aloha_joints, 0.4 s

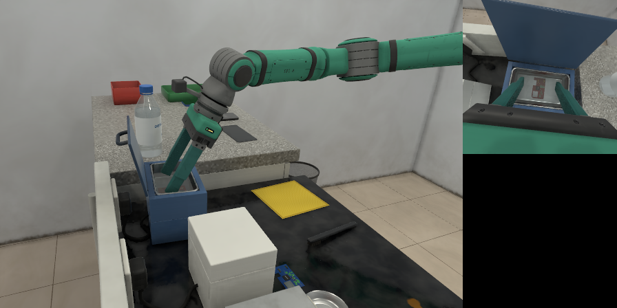R joints -40 78 -84 67 -115 64 24, 304 820 109, 5 49 -87, 100 -9 0, 84. Camera -357 949 462, 85 -35 -40, -37 -93 4
[-0.700, 1.355, -1.460, 1.164, -2.013, 1.110, 0.418, 0.66]

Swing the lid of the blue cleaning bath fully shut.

[-0.720, 1.459, -1.402, 1.149, -1.950, 1.169, 0.404, 0.66]
